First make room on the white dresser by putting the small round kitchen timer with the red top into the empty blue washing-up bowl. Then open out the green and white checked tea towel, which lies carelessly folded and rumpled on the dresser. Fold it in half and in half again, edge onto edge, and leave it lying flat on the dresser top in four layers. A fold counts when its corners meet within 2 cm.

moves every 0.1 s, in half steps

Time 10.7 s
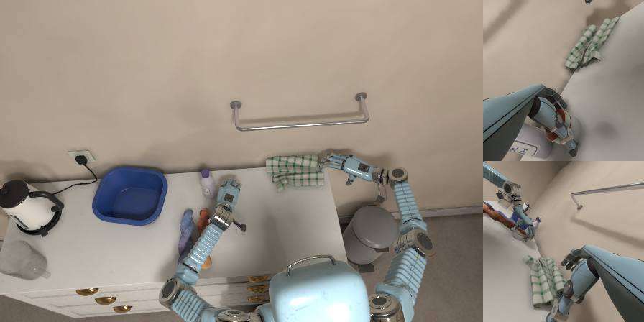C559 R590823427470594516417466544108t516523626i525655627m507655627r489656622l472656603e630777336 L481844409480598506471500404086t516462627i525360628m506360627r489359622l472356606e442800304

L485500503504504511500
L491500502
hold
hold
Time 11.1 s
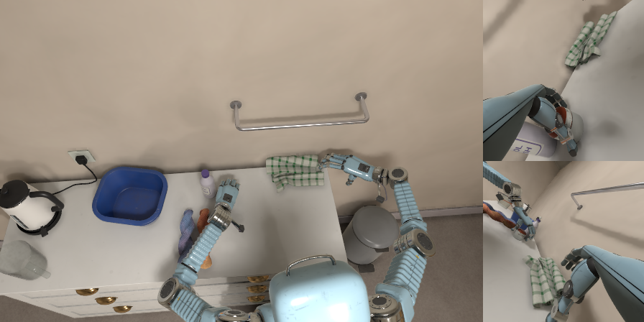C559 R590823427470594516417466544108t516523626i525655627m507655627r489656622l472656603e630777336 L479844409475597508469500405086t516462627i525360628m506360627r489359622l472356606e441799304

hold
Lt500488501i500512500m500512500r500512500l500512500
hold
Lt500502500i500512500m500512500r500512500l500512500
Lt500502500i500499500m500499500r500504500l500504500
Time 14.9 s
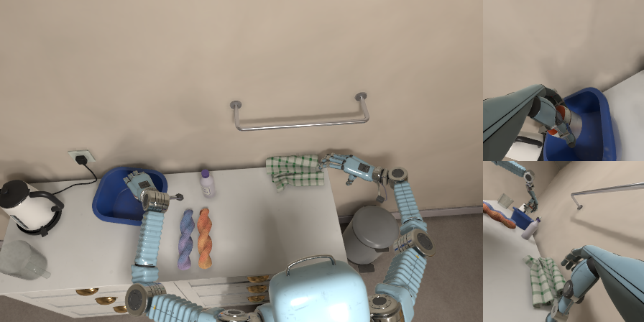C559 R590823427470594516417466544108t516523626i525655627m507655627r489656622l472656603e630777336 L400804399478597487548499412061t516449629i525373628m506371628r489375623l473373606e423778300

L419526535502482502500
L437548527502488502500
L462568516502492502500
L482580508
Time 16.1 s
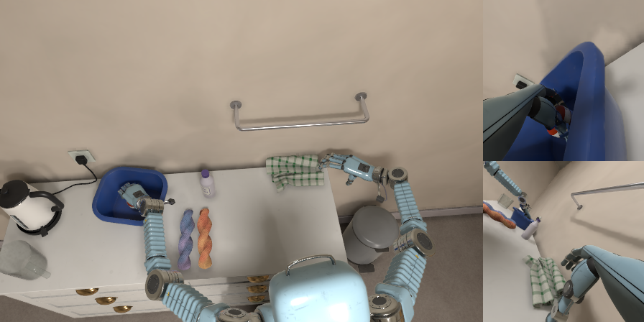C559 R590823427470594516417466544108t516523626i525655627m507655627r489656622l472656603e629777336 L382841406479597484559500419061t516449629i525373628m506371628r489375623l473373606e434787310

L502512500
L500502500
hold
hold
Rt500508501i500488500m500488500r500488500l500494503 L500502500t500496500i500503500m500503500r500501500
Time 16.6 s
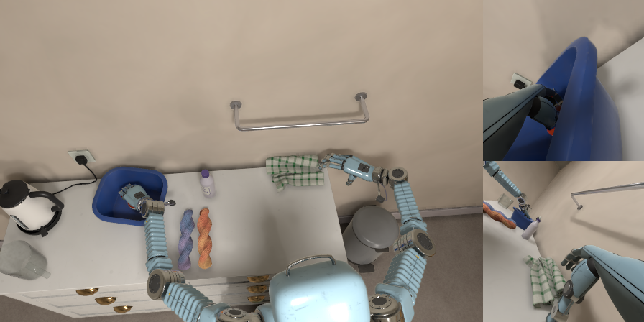C559 R590823427470594516417466544108t516523626i525655627m507655627r489656622l472656603e630777336 L382843406479597485559500419061t516449629i525373628m506371628r489375623l473373606e434787311

Rt500510502l500491503 L500504500t500499500i500500501m500501500r500500501
Rt500511500i500488500m500488500r500488500l500489502 Lt500502500i500498500m500498500r500498500l500498500
Rt500512500i500488500m500488500r500488500l500488500 Lt500504500i500496500m500496500r500495500l500495500
Rt500511500i500488500m500488500r500488500l500489499 Lt500511499i500488499m500490500r500487500l500484500
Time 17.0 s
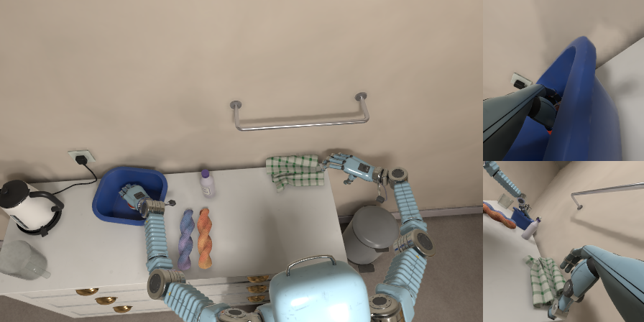C559 R590823427470594516417466544088t516536627i525640627m506640627r489640622l472642607e630777336 L382843406479597485559500419067t516452629i525370628m506368628r489373623l473371606e435787311

Rt500507500i500488500m500488500r500488500l500489499 Lt500513499i500488500m500490500r500486500l500486500
Ri500488500m500488500r500488500l500489500 Lt500508499i500492500m500494500
Rt500504498i500488500m500488500r500488500l500488500 Li500498500l500498500
Rt500508500i500488500m500488500r500488500l500488500 Ll500499500
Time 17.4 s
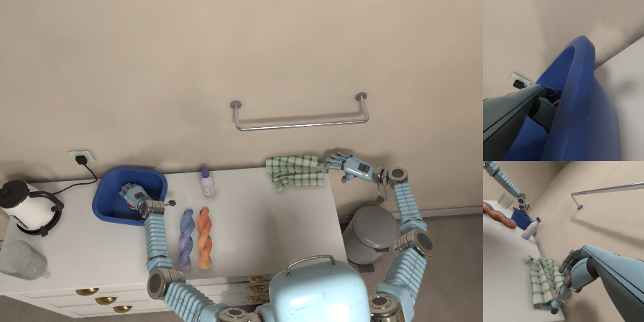C559 R590823427470594516417466544064t516543628i525623627m506624627r489624622l472627606e630777336 L382843406479597485559500419087t516463628i525359628m506359628r489359623l472357606e435787311

Rt500512500i500488500m500488500r500488500l500488500
Rt500512500i500490500m500489500r500490500l500495500
Rt500512499i500495500m500495500r500495500l500495500
Rt500512499i500497500m500497500r500497500l500496500
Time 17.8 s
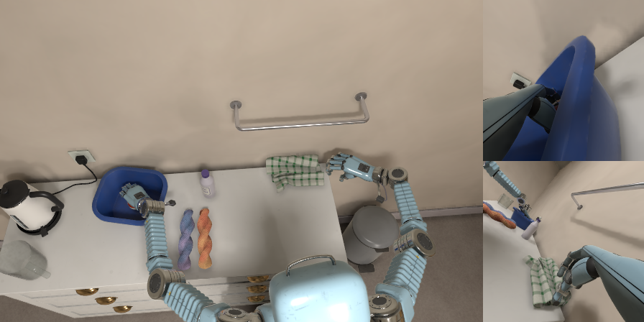C559 R590823427470594516417466544038t516557628i525611627m506611627r489611622l472616606e630777336 L382843406479597485559500419087t516463627i525359628m506359628r489359623l472356606e435787311

Rt500512499
Rt500501500i500497500m500498500 L500490498
Rt500500499i500499500m500499500 L500478498
R498500500498502500500t500502500i500499500 L503456497
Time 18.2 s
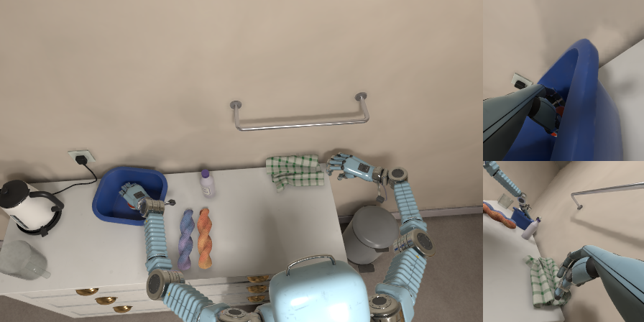C559 R590823427470594516417466544028t516564627i525608627m506609627r489610622l472613606e630777336 L383841406479597485559500419087t516463627i525359628m506359628r489359623l472356606e434787310

R496502499498506498500t500508499i500497499m500498499 L503432495
R492504500497512495500t500501500i500501500m501500500 L505412495
R488508499493518492500t500501500m500501500 L505400495
R485510501490524490500e537484473 L512398490
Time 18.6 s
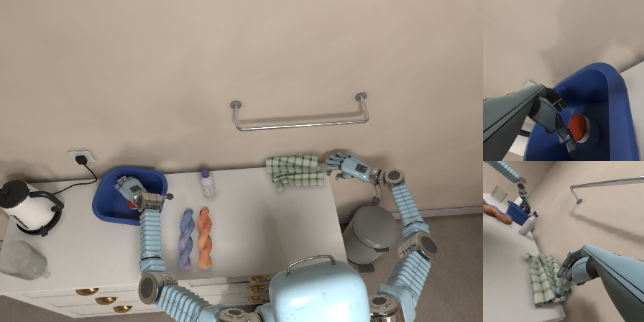C559 R588825427475596515420470553024t516568626i525609627m507609627r489610622l472613606e634778332 L383824405479597485559500419087t516463627i525359628m506359628r489359623l472356606e429782307

R482512500490528488500 L522402484i500502500m500502500r500502500l500502500
R480512500490530488500 L534422475504502491500t500490501i500511500m500511500r500511500l500512500
R480512500490530490500 L542448466509506477500i500511500m500511500r500511500l500512500e475488456
R479510502490530490500 L550470460513506470500t500490500i500511500m500512500r500511500l500511500e477498446
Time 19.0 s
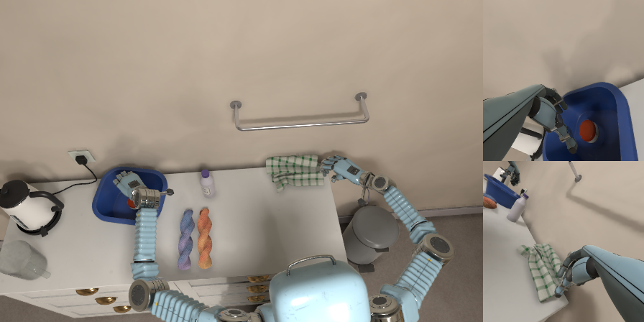C559 R585828427486598511432482571024t516569627i525609627m506610627r489610622l472613606e640770329 L391807400486598489557499418071t516456628i525368628m506368628r489368623l472367606e424778301

R481512502490528490500 L556484457513506470500t500491500i500504500m500505500r500505500
R487510501492526490500e493420533 L558494457512506472500t500498500i500504500m500504500r500504500l500502500
R492508500492520492500e485434531 L554496461510504474500t500496500
R492508498493516494500e487466520 L551498462510504474500t500499500
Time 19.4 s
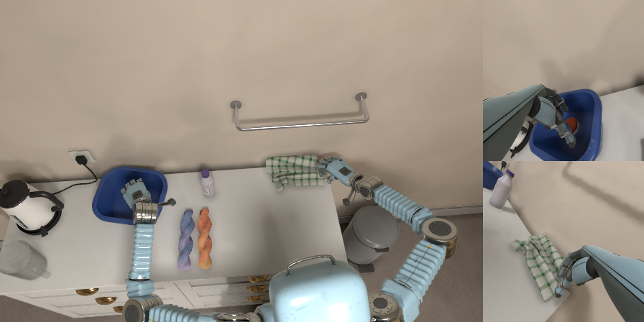C559 R582830428495600507444491583024t516569627i525609627m506610627r489610622l472613606e639755336 L402805393503600498554497416060t516450628i525374628m506374628r489373623l472371606e421781288

R490520500493516494500e490510508 L556498461510506472500t500501500i500500499
R487536503493514494500e487540503 L563498454513506470500t500498500i500503500m500502500
R489536504493512496500 L569498454513506468500t500501500i500501500m500500499
R495530503495510497500 L573502459514508466500t500497500i500502501m500501500
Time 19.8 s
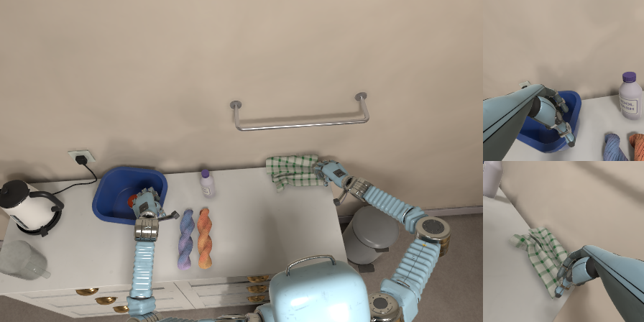C559 R580836428499600502453498588024t516569627i525609627m506610627r489610622l472613606e636759338 L416804384523597506549494413057t516448628i525376627m506375628r489374623l472371606e423788277

R498518502 L569502464514508466500t500499500i500499500m500499500
L566504471514506466500
R502500500 L560504478516506467500
L555506481516508467500i500499500
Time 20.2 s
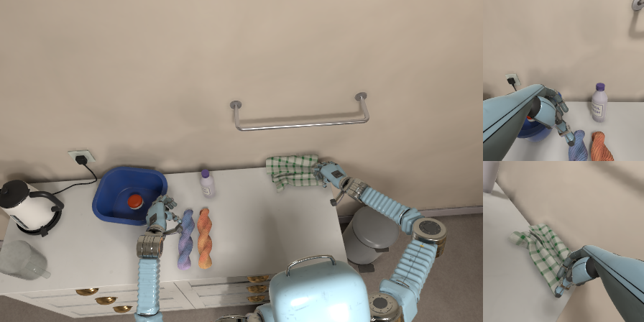C559 R579839428500600500456500590024t516569627i525609627m506610627r489610622l472613606e635762338 L434804377549586516542493410056t516447628i525375627m506375627r489374623l472371606e429797268

L552506485514508466500
L552508489514506466500
L553508491515506468500
L553508491515506468500
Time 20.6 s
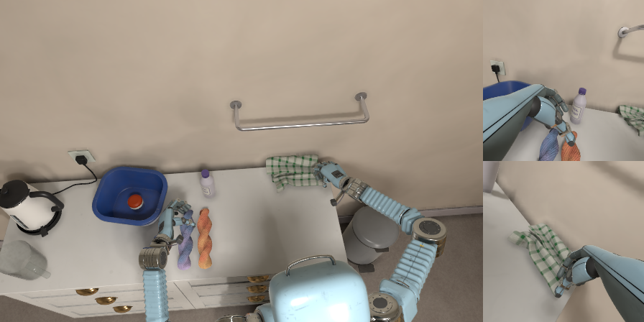C559 R579839428500600500456500590024t516569627i525609627m506610627r489610622l472613606e635762338 L445805375567571521536493407056t516447628i525375628m506375627r489374623l472371606e437805262

L553510493513506468500
L554510495515508468500
L556512496515508468500
L555512494513506468500
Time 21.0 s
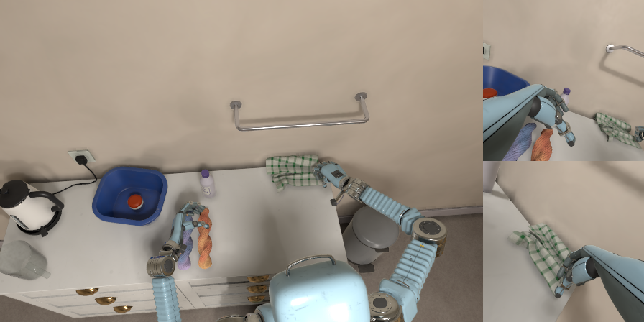C559 R579839428500600500456500590024t516569627i525609627m506610627r489610622l472613606e635762338 L459806374585548524529496404056t516447628i525375628m506375627r489374623l472371606e448812259

L552510495513506470500
L548508496512506472500
L538508496509504479500
L523506497507502487500
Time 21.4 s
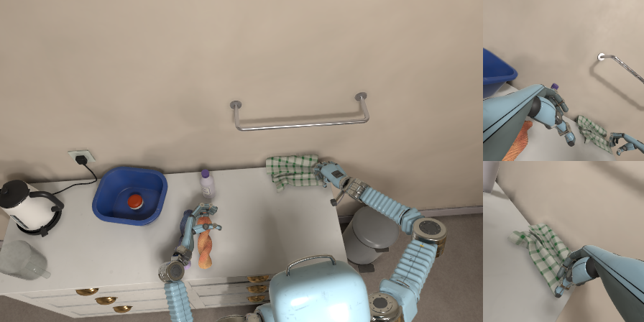C559 R579839428500600500456500590024t516569627i525609627m506610627r489610622l472613606e635762338 L470807373593528524525499403056t516447628i525375628m506375627r489374623l472371606e458818257

L511502498504502493500
L504500499
hold
hold
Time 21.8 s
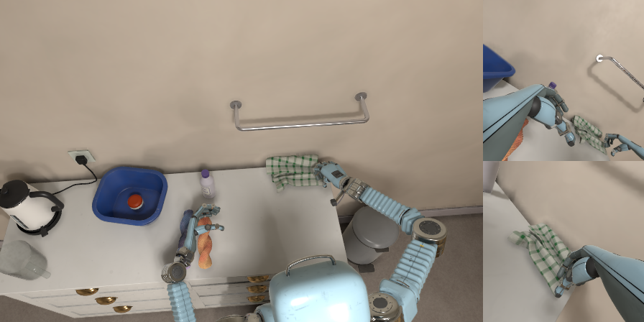C559 R579839428500600500456500590024t516569627i525609627m506610627r489610622l472613606e635762338 L471807373594524523524500403056t516447628i525375628m506375627r489374623l472371606e460818257

R500506500
R498516500
R498526498
R497532497
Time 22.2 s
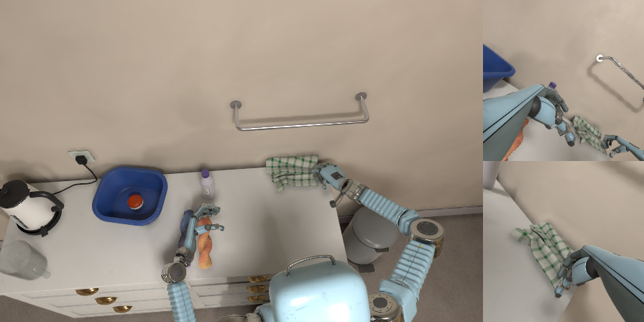C559 R579842428500600500456500590024t516569627i525609627m506610627r489610622l472613606e634764338 L471807373594524523524500403056t516447628i525375628m506375627r489374623l472371606e460818257

R496526499
R500518500
R500510500
hold
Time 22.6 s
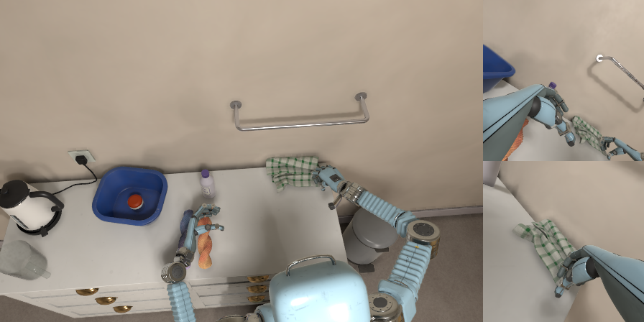C559 R579847428500600500456500590024t516569627i525609627m506610627r489610622l472613606e632767338 L471807373594524523524500403056t516447628i525375628m506375627r489374623l472371606e460818257

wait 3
R500502498
Rm500499500
hold
R500502500
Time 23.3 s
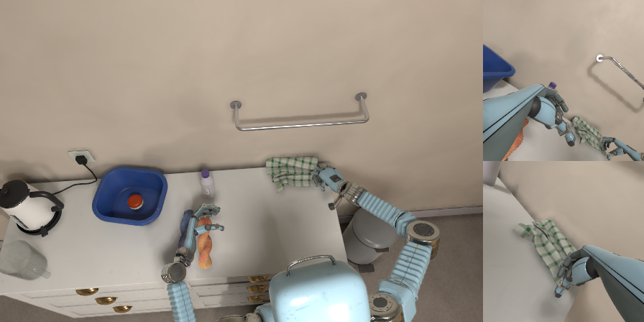C559 R579847428500600500456500590024t516569627i525609627m506609627r489610622l472613606e632767338 L471807373594524523524500403056t516447628i525375628m506375627r489374623l472371606e460818257

hold
R500502500t500504501i500495500m500495500r500495500l500495500
Rt500505500
Ri500495500m500495500r500495500l500495500
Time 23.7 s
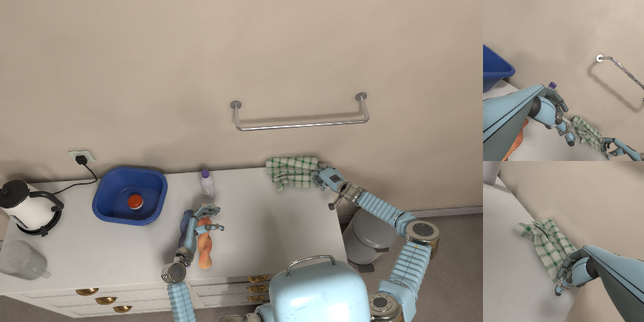C559 R579848428500600500456500590016t516573627i525605627m506605627r489606622l472608606e632768338 L471807373594524523524500403056t516447628i525375628m506375627r489374623l472371606e460818257

Ri500495500m500495500r500495500l500495500
Ri500495500m500495500r500495500l500495500
Rt500501499i500495500m500495500r500495500l500495500
Rt500505499i500495500m500495500r500495500l500495500
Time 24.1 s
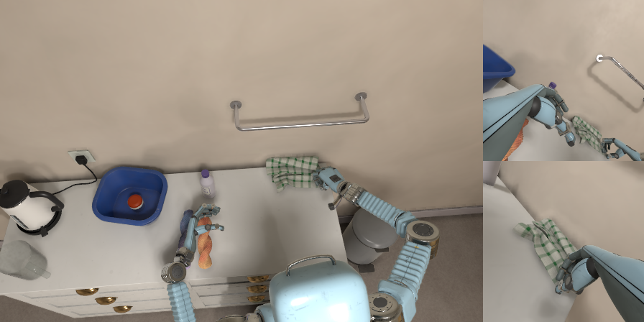C559 R579848428500600500456500590007t517575626i525599627m506599627r489600623l472602606e632768338 L471807373594524523524500403056t516447628i525375628m506375627r489374623l472371606e460818257

Ri500495500m500495500r500495500l500495500
Ri500495500m500495500r500495500l500495500
R500500500t500499500i500495500m500495500r500495500l500495500
Ri500495500m500496500r500495500l500495500
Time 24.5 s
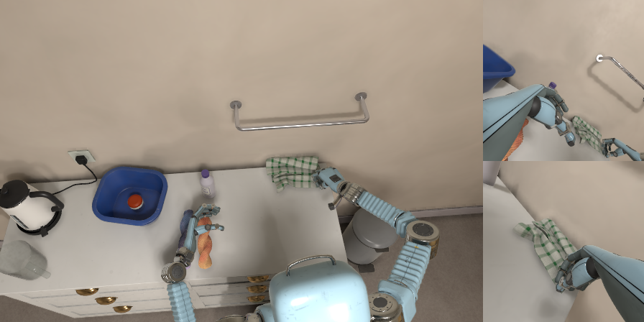C559 R579848428500600500456500590000t517579626i525593627m506592627r489594622l472596606e632768338 L471807373594524523524500403056t516447628i525375628m506375627r489374623l472371606e460818257

R498502500t500504499i500496500m500496500r500496500l500496500
Rt500504499i500497500r500497500
R500504498t500505499
Rt500504499
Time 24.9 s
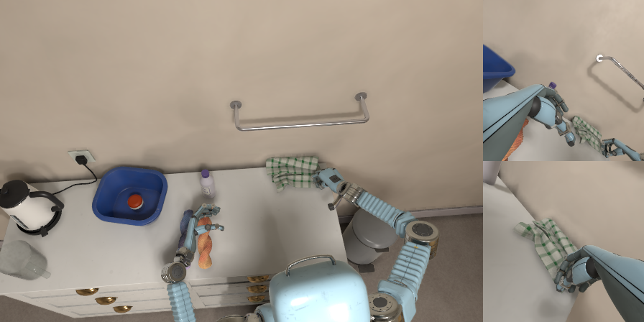C559 R579848428500600500456500590000t516580626i525590628m506590627r489590622l472593606e632768338 L471807373594524523524500403056t516447628i525375628m506375627r489374623l472371606e460818257

Rt500505499
R500500500t500507498
Rt500505498
hold
Rt500504499m500499500
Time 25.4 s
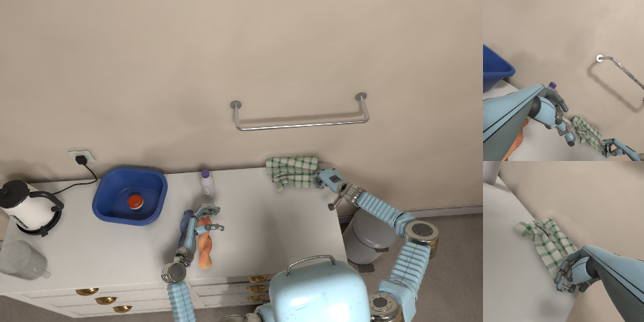C559 R579848428500600500456500590000t516581626i525591628m506590627r489590622l472593606e632768338 L471807373594524523524500403056t516447628i525375628m506375627r489374623l472371606e460818257

Rt501509497i499496498m500497499
Rt501514494i498493497m500496498
Rt502519491i497490496m499494498
Rt502519491i496489496m499493498
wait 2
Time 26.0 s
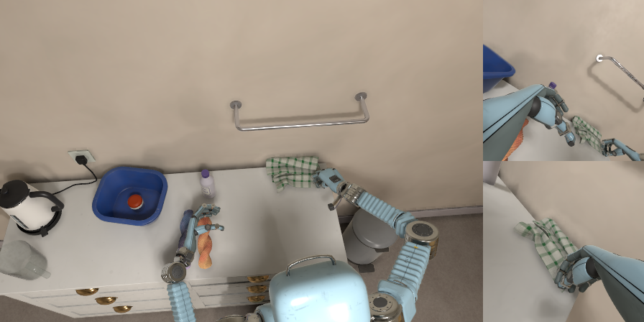C559 R579848428500600500456500590000t516586624i525591627m506591628r489590622l472593606e632768338 L471807373594524523524500403056t516447628i525375628m506375627r489374623l472371606e460818257

hold
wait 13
R499500496
R499502487
R499502475
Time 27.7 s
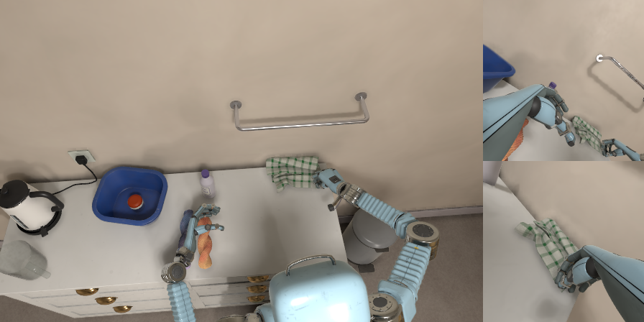C559 R578848427500600500456500590000t515586624i524591628m506591628r489590622l472593606e633769337 L471807373594524523524500403056t516447628i525375628m506375627r489374623l472371606e460818257

R500502463
R499502457
R498504454
R497504456
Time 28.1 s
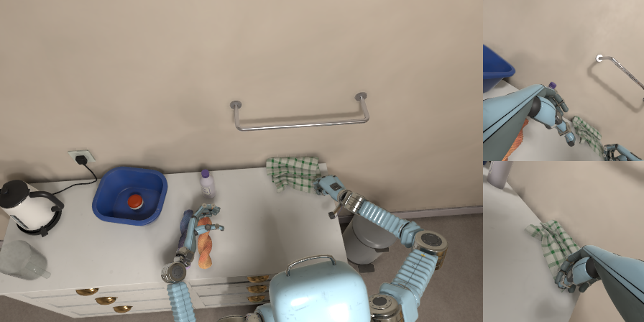C559 R578849419500600501456500590000t515586624i524591628m506591628r489590622l472593606e638772331 L471807373594524523524500403056t516447628i525375628m506375627r489374623l472371606e460818257

R498504463
R498504473
R499504485
R499504494
